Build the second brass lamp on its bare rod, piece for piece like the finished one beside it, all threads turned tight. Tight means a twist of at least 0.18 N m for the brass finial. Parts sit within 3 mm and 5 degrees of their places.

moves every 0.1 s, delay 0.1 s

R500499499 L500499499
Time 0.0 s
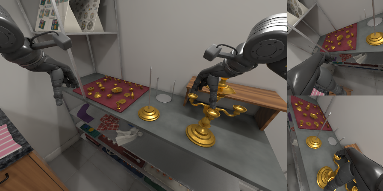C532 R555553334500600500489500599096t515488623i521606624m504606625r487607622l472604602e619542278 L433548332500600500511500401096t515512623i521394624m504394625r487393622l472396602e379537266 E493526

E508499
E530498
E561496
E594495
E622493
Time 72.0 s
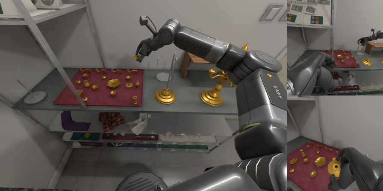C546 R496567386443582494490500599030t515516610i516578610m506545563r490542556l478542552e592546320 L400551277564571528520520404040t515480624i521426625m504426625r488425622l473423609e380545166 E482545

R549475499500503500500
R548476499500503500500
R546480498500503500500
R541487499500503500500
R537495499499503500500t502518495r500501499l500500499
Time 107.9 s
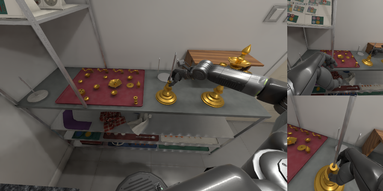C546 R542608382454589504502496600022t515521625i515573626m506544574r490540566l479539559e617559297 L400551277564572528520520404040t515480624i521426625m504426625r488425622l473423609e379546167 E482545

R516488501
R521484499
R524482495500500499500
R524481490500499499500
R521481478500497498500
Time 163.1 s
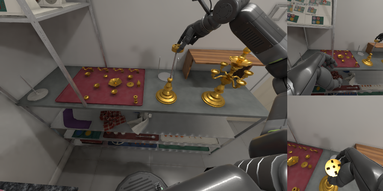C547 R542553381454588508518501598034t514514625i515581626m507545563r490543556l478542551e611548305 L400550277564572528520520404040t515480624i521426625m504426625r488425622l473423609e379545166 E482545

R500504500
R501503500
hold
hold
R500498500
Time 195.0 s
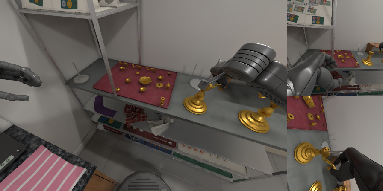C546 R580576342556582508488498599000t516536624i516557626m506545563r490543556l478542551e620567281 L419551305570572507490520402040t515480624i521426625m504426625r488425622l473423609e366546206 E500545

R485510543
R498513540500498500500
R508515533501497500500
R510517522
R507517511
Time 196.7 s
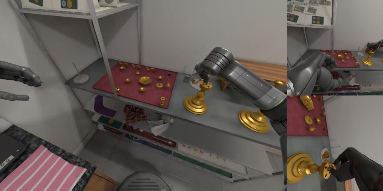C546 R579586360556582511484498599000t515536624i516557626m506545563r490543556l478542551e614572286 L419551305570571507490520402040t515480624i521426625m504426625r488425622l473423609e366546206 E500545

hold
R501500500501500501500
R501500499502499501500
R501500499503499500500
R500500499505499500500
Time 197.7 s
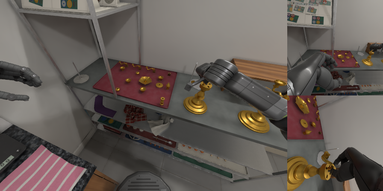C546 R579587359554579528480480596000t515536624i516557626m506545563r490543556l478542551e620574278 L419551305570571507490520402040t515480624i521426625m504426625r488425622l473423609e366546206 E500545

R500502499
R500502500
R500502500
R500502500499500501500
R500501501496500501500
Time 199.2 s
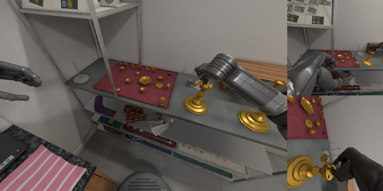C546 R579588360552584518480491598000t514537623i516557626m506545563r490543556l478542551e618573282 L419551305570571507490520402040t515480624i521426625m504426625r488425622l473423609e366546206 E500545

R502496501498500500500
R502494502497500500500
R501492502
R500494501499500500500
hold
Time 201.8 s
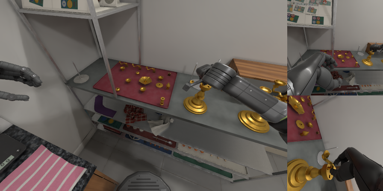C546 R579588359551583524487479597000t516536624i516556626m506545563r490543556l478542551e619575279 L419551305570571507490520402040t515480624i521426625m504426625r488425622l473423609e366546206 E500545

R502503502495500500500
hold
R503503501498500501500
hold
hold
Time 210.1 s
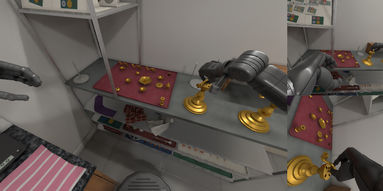C546 R579584356539584537438494578000t515536624i516556626m506545563r490543556l478542551e628567267 L419551305570571507490520402040t515480624i521426625m504426625r488425622l473423609e366546206 E500545

R505500497500486500500
R505500497499485500500
R505500497499484501500
R505500497500484501500
R505499497500486500500
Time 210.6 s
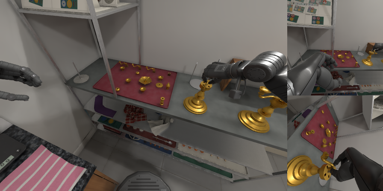C546 R581585354527584546419494558000t515536624i516556626m506545563r490543556l478542551e631565259 L419551305570571507490520402040t515480624i521426625m504426625r488425622l473423609e366546206 E500545

R505499498500486500500
R506500498500484500500
R507501498500483500500
R506500499500485500500
R505499500500487500500
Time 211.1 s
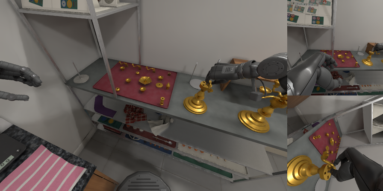C546 R583585353514584552406494534000t515536624i516556626m506545563r490543556l478542551e633563255 L419551305570572507490520402040t515480624i521426625m504426625r488425622l473423609e366546206 E500545

R506500500499485500500
R507500499499483500500
R506500500500484500500
R505500501500486500500
R505500501499486500500
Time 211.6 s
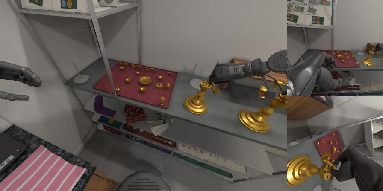C546 R586585353499584554400494507000t516536624i516556626m506545563r490543556l478542551e632565258 L419551305570572507490520402040t515480624i521426625m504426625r488425622l473423609e366546206 E500545

R506500502499484500500
R506501504499483500500
R506502505499483500500e491503521
R505502505499485500500e491502520
R504501504499489499500e492502516
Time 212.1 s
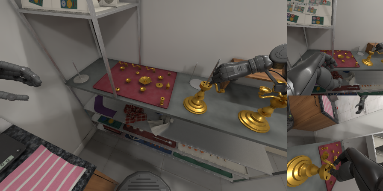C546 R588585354483585550403494477000t516536624i516556626m506545563r490543556l478542551e628568267 L419551305569572507490520402040t515480624i521426625m504426625r488425622l473423609e366546206 E500545

R502501503499493499500e495499510
hold
R501500500499499500500
R501499500
hold
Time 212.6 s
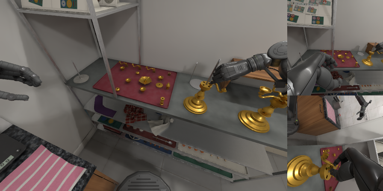C546 R589586354480585548405494471000t516536624i516556626m506545563r490543556l478542551e626567270 L419551305570572507490520402040t515480624i521426625m504426625r488425622l473423609e366546206 E500545

hold
hold
hold
hold
R499499501
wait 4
R500500500500500501500
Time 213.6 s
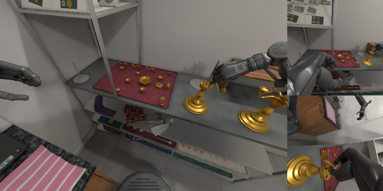C546 R589586355480585548405494471000t516536624i516556626m506545563r490543556l478542551e626567270 L419551305570572507490520402040t515480624i521426625m504426625r488425622l473423609e366546206 E500545

R501500500500499502500
R502500501500499503500
R502501501500499506500
R502503501499499509500
R503503501499499509500
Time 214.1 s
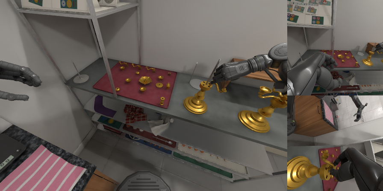C546 R589586355472583548406485469000t516536624i516556626m506545563r490543556l478542551e626569270 L419551305570572507490520402040t515480624i521426625m504426625r488425622l473423609e366546206 E500545

R503502502499499508500
R502503501
R500504501
R501502500
hold
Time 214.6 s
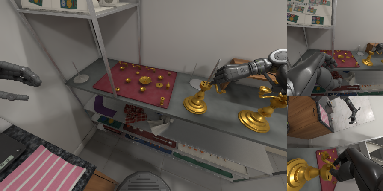C547 R590588355465581547407478469000t516536624i516556626m506545563r490543556l478542551e625571270 L419551305570572507490520402040t515480624i521426625m504426625r488425622l473423609e366546206 E500545

R501500500500500498500
R499501500499501495500
R497501500499501492500
R496501501499501491500
R497500501500500493500
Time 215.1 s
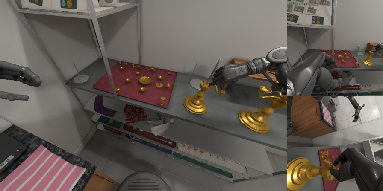C546 R589589355474585546405487470000t516536624i516556626m506545563r490543556l478542551e625569271 L419551305570572507490520402040t515480624i521426625m504426625r488425622l473423609e366546206 E500545

R498500500500500496500
R499500500500500498500
hold
R500499500500500499500
R500499500
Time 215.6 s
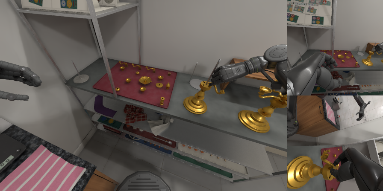C547 R589589355478586546405492470000t516536624i516556626m506545563r490543556l478542551e625569271 L419551305570572507490520402040t515480624i521426625m504426625r488425622l473423609e366546206 E500545

hold
hold
R499502501500500499500
R499505501500500498500
R499507500500500498500
R499506500500500498500
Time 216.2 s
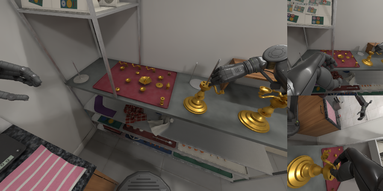C546 R589591355480586546405494470000t516536624i516556626m506545563r490543556l478542551e625569271 L419551305570572507490520402040t515480624i521426625m504426625r488425622l473423609e366546206 E500545

hold
hold
hold
R500500500500501500500
R499500500500503500500
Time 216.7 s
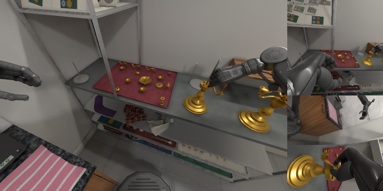C547 R588592355481586547405495470000t516536624i516556626m506545563r490543556l478542551e626570270 L419551305570572507490520402040t515480624i521426625m504426625r488425622l473423609e366546206 E500545

R498499500500505500500
R497499500500508500500
R496500499499513500500
R495500499499516500500
R494500499500518500500
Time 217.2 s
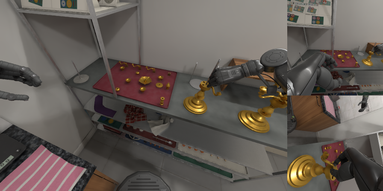C546 R587592355490587549401495489000t516536624i516556626m506545563r490543556l478542551e628569265 L419551305570572507490520402040t515480624i521426625m504426625r488425622l473423609e366546206 E500545

R494499499500518500500
R495499500500516500500
R495499501500514500500
R496499501500514500500
R495499501500516500500
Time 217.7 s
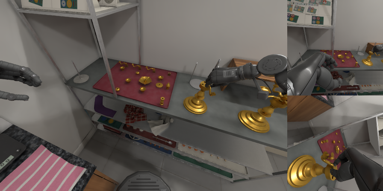C546 R585592355505587549402496518000t516536624i516556626m506545563r490543556l478542551e631567259 L419551305570572507490520402040t515480624i521426625m504426625r488425622l473423609e366546206 E500545

R495499501501516500500
R495499501501515500500
R495499502500514501500
R496499502500514501500
R496500502500516500500
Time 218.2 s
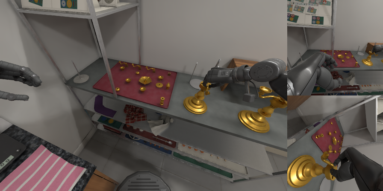C546 R583592355518587547410495544000t516536624i516556626m506545563r490543556l478542551e632566258 L419551305570572507490520402040t515480624i521426625m504426625r488425622l473423609e366546206 E500545

R495500502500517499500e499499504
R495499503500515500500e497499508
R496499503500513500500e498501506
R496500503499514500500
R496500504499517500500
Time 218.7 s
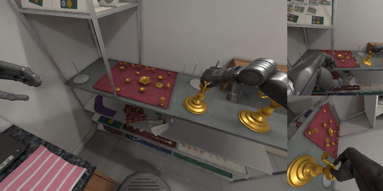C546 R582592356530587540426495567000t515536624i516556626m506545563r490543556l478542551e630566261 L419551305570572507490520402040t515480624i521426625m504426625r488425622l473423609e366546206 E500545

R496499504500516500500
R497499503500514500500
R497500504500514500500
R497500504500516500500
R497500505500517500500
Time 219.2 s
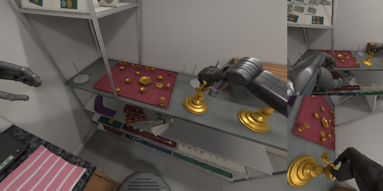C546 R580592358540587530448495585000t515536624i516556626m506545563r490543556l478542551e626570269 L419551305570572507490520402040t515480624i521426625m504426625r488425622l473423609e366546206 E500545

R497499505500517500500
R497499505500515500500
R498499504500511500500
R499499502500507500500
Rt503522491i504477489
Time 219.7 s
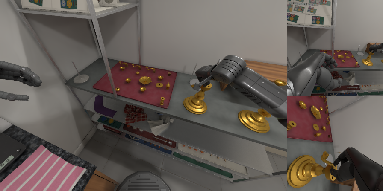C547 R579592359546587520469495595000t515536624i516556626m506545563r490543556l478542551e621572277 L419551305570572507490520402040t515480624i521426625m504426625r488425622l473423609e366546206 E500545

R500500500500501499500t501508498i501492497
Rt500499500i499500500
Rt500499500i499501500
Rt501499500i500501500
Rt501498500i500502500
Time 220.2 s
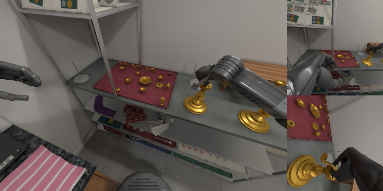C546 R579592359547586519470495595003t515533624i516559626m506545563r490543556l478542551e621572277 L419551305570571507490520402040t515480624i521426625m504426625r488425622l473423609e366546206 E500545

Rt500495499i499506499m500500502r500499501l500499501
Rt500494500i499507499m500501504r500500503
Rt499497500i499505499m500499505r500499504l500499504
Ri500502500m500498507r500499503l501499503
Rr500498506l501499506
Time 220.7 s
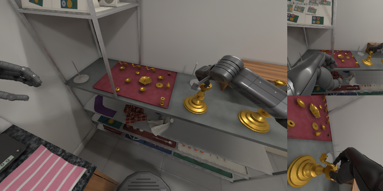C546 R579592359547586519470495595011t515528624i515565625m506544569r490542560l478540554e621572277 L419551305570571507490520402040t515480624i521426625m504426625r488425622l473423609e366546206 E500545

Rm500500505
Rm500500502r500499505l501499504
Rm500500502r500500502l500500502
hold
Rm500500501
hold
R500497500
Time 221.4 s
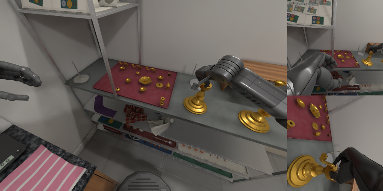C546 R579592359547586519470495595011t515529624i515565625m506543574r490541566l478539559e621572277 L419551305570571507490520402040t515480624i521426625m504426625r488425622l473423609e366546206 E500545

R499492500
R495485499
R491477497
R487472495
R485471494499500501500
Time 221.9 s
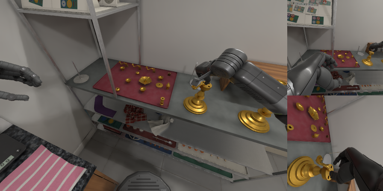C546 R576583358547586519470495595011t515529624i515565625m506543574r490541566l478539559e619570281 L419551305570572507490520402040t515480624i521426625m504426625r488425622l473423609e366546206 E500545

R487473490499501502500e493487512
R491475485499502504500
R496480483499502505500
R500486484499501505500
R505489481498502506500
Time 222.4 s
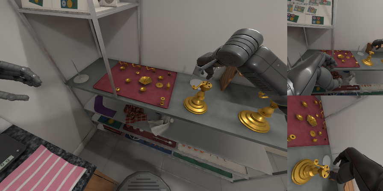C546 R571572351541589517472494596011t515529624i515565625m506543574r490541566l478539559e618565283 L419551305570571507490520402040t515480624i521426625m504426625r488425622l473423609e366546206 E500545

R510490473497503508500
R517492465497504511500
R526497460497504513500
R534504461497505513500
R539510464496505514500
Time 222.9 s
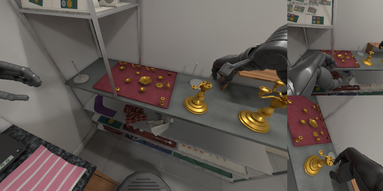C546 R581570332524596511480494598011t515529624i515565625m506543574r490541566l478539559e630562263 L419551305570571507490520402040t515480624i521426625m504426625r488425622l473423609e366546206 E500545

R540512466496504514500
R537511467496504513500e513450404
R533506464497505513500e497446409
R528500459497506514500e485454417
R524495455497505515500e478469424
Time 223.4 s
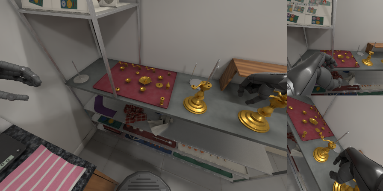C546 R598574312500600504490496599011t515529624i515565625m506543574r490541566l478539559e633539217 L419550305570571507490520403040t515480624i521426625m504426625r488425622l473423609e366546206 E500545

R520491453497505515500e475484433
R517490454497505513500
R514490457497504512500
R511492465497503510500
R508495476497502507500
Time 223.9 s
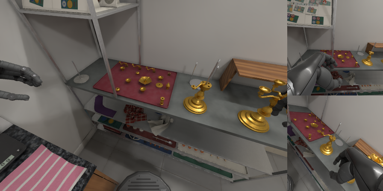C546 R605569289478597502499498600011t515529624i515565625m506543574r490541566l478539559e621537188 L419551306570571507490520403040t515480624i521426625m504426625r488425622l473423609e366546207 E500545

R505497487498500504500
hold
R501500500499500500500
hold
hold
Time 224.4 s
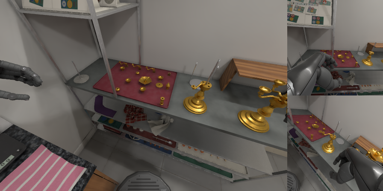C546 R606569285474597500500500600011t515529624i515565625m506543574r490541566l478539559e619538185 L419551306570572507490520402040t515480624i521426625m504426625r488425622l473423609e366546207 E500545

Re502507501
Re506518504
Re508525506
Re508526508
Re508527509
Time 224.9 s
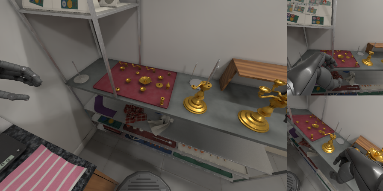C546 R606569285474597500500500600011t515529624i515565625m506543574r490541566l478539559e622547188 L419551306570572507490520402040t515480624i521426625m504426625r488425622l473423609e366546207 E500545

Re508528511
Re507526512
Re506524512
Re506523513 Le500501499
Re504522512
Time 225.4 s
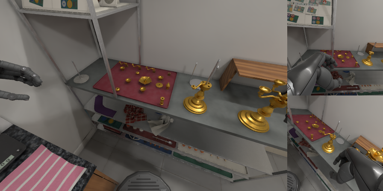C546 R606569285474597500500500600011t515529624i515565625m506543574r490541566l478539559e626559193 L419551305570572507490520402040t515480624i521426625m504426625r488425622l473423609e366546207 E500545

hold
R500499502e502509506
Re501503502 Le500501498
hold
hold
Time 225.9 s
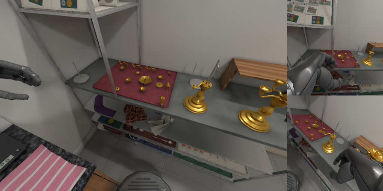C546 R606569285474597500500500600011t515529624i515565625m506543574r490541566l478539559e627564197 L419551306570571507490520403040t515480624i521426625m504426625r488425622l473423609e366546207 E500545

hold
B500500502
B500500507
B500500515
B500500524
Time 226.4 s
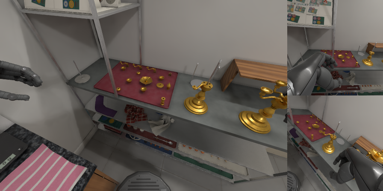C546 R606569285474597500500500600011t515529624i515565625m506543574r490541566l478539559e627564196 L419551306570572507490520402040t515480624i521426625m504426625r488425622l473423609e366546207 E500545

B500500531
B500500538
B500500545
B500500551
B500500557
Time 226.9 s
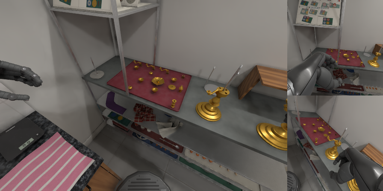C546 R606569285474597500499500600011t515529624i515565625m506543574r490541566l478539559e627564196 L419551306570572507490520402040t515480624i521426625m504426625r488425622l473423609e366546207 E500545

B500500562
B500500568
B500500571
B500500575
B500500578
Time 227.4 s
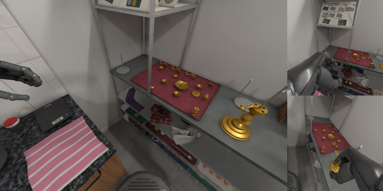C546 R606569285474597500499500600011t515529624i515565625m506543574r490541566l478539559e627564197 L419551306570571507490520402040t515480624i521426625m504426625r488425622l473423609e366546207 E500545

B500500580
B500500583
B500500584
B500500584
B500500582
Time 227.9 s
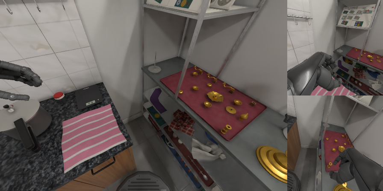C546 R606569285474597500499500600011t515529624i515565625m506543574r490541566l478539559e627564197 L419551306570571507490520403040t515480624i521426625m504426625r488425622l473423609e366546207 E500545

B500500583
B500500580
B500500579
B500500574
B500500571
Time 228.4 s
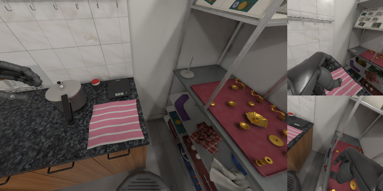C546 R606569285474597500499500600011t515529624i515565625m506543574r490541566l478539559e627564197 L419551306570571507490520403040t515480624i521426625m504426625r488425622l473423609e366546207 E500545

B500500566
B500500561
B500500556
B500500551
B500500544
